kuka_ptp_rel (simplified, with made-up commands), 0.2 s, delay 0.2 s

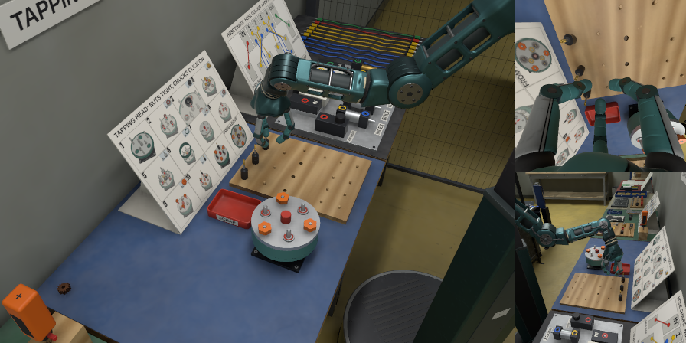R joints -67 32 69 -35 -82 -119, 332 443 113, -1 0 -100, -100 -10 1, 31, tips 0 -24 152, 21 12 153, -20 12 152. Torso joints 827. Base. Camera -535 771 846, 70 -23 -68, -32 -95 -1

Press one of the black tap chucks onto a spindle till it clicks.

PTP_REL {A1 3.60, A2 2.68, A3 -9.00, A4 0.36, A5 7.09, A6 1.05}
GRIP(31.0)
